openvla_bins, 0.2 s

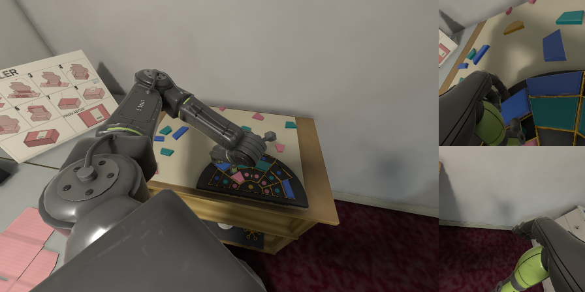R 496 83 299, 0 66 75, 70 -54 47, 96, tips 15 -12 123, 21 106 124, 4 106 125, -13 107 122, -28 104 102. L 24 67 615, 0 66 75, 57 62 -54, 20, tips 17 -22 107, 17 -70 108, 6 -45 63, -10 -42 56, -22 -42 51. Base. Head 44 49. Camera 537, 0 -66 -75

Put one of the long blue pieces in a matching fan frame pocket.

128 128 128 128 128 128 255 128 128 128 128 128 128 128 128 128 128 128 128 128 128 128 128 128 128 128 128 128 54 128 134 129 127 122 130 128 128 128 128 128 128 128 128 128 128 128 128 128 128
